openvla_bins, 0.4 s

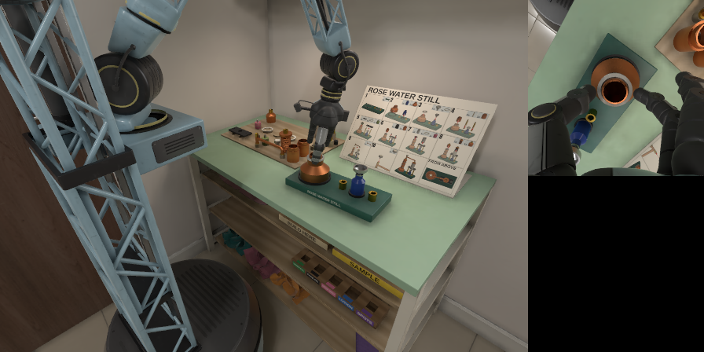R 176 -81 903, -12 84 54, 23 -50 83, 57, tips 0 -43 176, 30 96 176, 0 38 178, -30 96 175. Base. Camera 1285, -5 -85 -52

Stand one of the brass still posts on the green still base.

127 113 119 128 128 128 121 128 126 128 128 146 116 128 131 128 128 148 116 128 128 128
